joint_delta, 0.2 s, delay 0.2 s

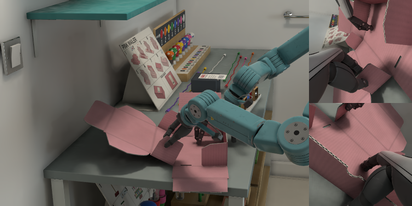R joints 55 21 -76 104 19 -86 73, 459 -35 21, -6 -1 -100, 100 6 -6, 96, tips 15 -8 123, 21 106 124, 5 104 125. L joints 42 32 -40 92 59 -48 -65, 587 135 74, 62 -1 -79, -9 99 -8, 0, tips 14 -40 124, 21 -53 125, 3 -54 125. Torso joints 322. Base. Camera 331 1531 653, 20 -93 -30, -98 -20 -3

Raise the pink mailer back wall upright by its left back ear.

R498496502477524506489499t500500500i500500500m498503502 L399525499606323595516501t503485495i499508497m501506497 B500500500
